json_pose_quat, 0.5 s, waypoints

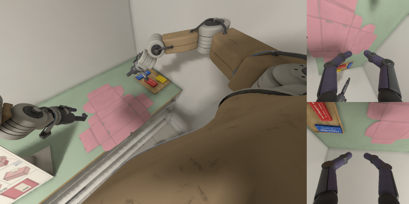R 580 -235 227, 66 10 -75, -15 99 0, 29, tips 0 -23 146, 0 23 146. L 457 117 252, 51 -20 -84, 78 51 36, 30, tips 0 23 146, 0 -23 146. Base. Head -35 57. Camera 74 -42 683, 44 -32 -84, -58 -82 0
{"right": {"position": [0.580, -0.235, 0.227], "rotation": [0.356, -0.069, 0.932, 0.025], "gripper": 0.029, "thumb": [0.000, -0.023, 0.146], "index": [0.000, 0.023, 0.146]}, "left": {"position": [0.457, 0.117, 0.252], "rotation": [0.280, 0.493, 0.822, 0.049], "gripper": 0.030, "thumb": [0.000, 0.023, 0.146], "index": [0.000, -0.023, 0.146]}, "base": [0.000, 0.000, 0.000], "head": [-0.617, 0.991]}

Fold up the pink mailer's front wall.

{"right": {"position": [0.580, -0.236, 0.100], "rotation": [0.357, -0.068, 0.931, 0.025]}, "left": {"position": [0.457, 0.117, 0.125], "thumb": [0.000, 0.023, 0.145]}}
